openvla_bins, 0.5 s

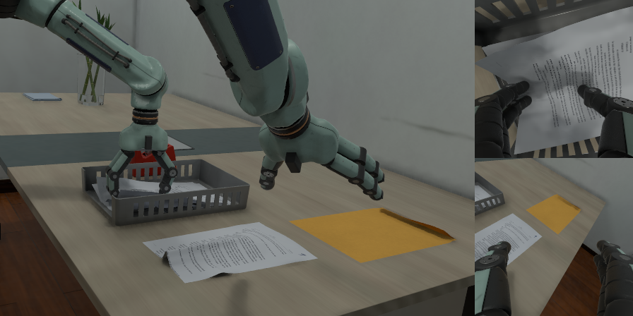R 134 39 861, 35 50 79, 92 -1 -40, 152, tips 0 -93 177, 15 90 178, -15 90 178. L -234 87 1271, -10 97 23, 90 -1 43, 88, tips 0 56 177, 15 -55 178, -15 -55 178. Camera 1191, 9 -97 -24

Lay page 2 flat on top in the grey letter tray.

128 128 128 128 128 128 255 128 128 128 128 128 128 128 128 128 130 106 122 128 128 128 147 128 128 128 128 128 128 128 128 128
